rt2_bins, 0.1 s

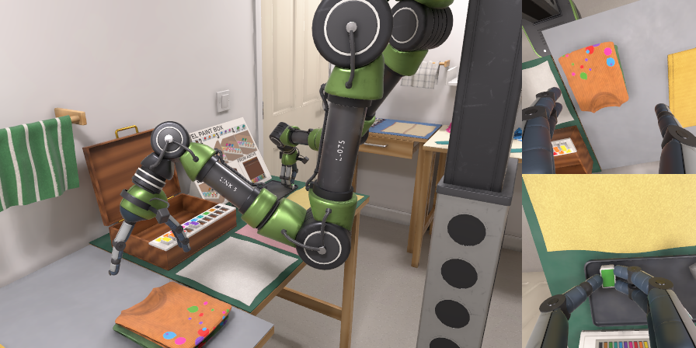R 595 -501 28, 0 0 -100, -3 100 0, 15, tips 0 -17 144, 12 15 146, -12 15 146. L 417 399 210, 0 0 -100, 34 94 0, 126, tips 0 75 145, 12 -74 147, -12 -74 147. Base. Camera -167 873 640, 52 -78 -34, -84 -54 -2

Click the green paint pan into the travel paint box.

0 128 128 132 128 128 128 255 128 128 128 128 128 128 128 128 128 128 128 128 128 128 128 0 128 128 128 128 128 128 128 128 128 128 128 128
